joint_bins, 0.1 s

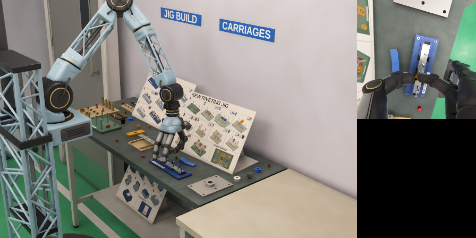R joints 0 40 -41 126 45 27 100, 477 -316 81, -3 -11 -99, -99 -11 5, 6, tips 0 -17 158, 30 95 176, 0 12 160, -30 94 176. Torso joints 528. Base. Camera -753 -1840 1011, 59 72 -36, 77 -64 0

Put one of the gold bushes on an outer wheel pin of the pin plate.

134 131 128 125 130 130 129 0 128 128 128 128 128 128 128 128 128 128 128 128 128 128 128 128
